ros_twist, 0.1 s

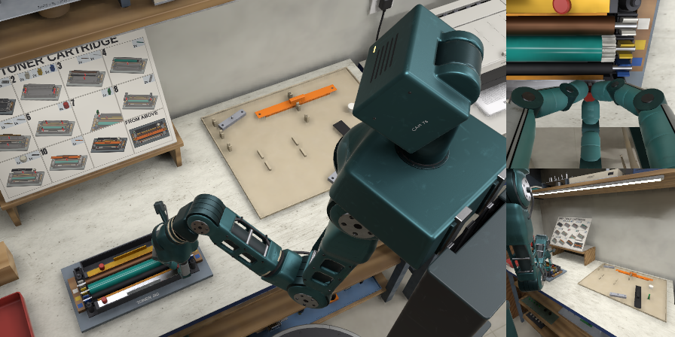R 388 173 65, 1 -1 -100, -72 -69 0, 6, tips 0 -12 151, 9 5 151, -10 6 151. Base. Camera -147 478 1252, 42 -42 -80, -68 -73 3

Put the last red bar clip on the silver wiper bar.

twist: {linear: {x: 0.000, y: -0.001, z: -0.019}, angular: {x: 0.00, y: 0.00, z: 0.00}}
gripper: {position: 0.000}
thumb: {thumb_x: 0.000, thumb_y: 0.000, thumb_z: 0.000}
index: {index_x: 0.000, index_y: 0.000, index_z: 0.000}
middle: {middle_x: 0.000, middle_y: 0.000, middle_z: 0.000}
cmd_vel: {linear: {x: 0.000, y: 0.000}, angular: {z: 0.00}}
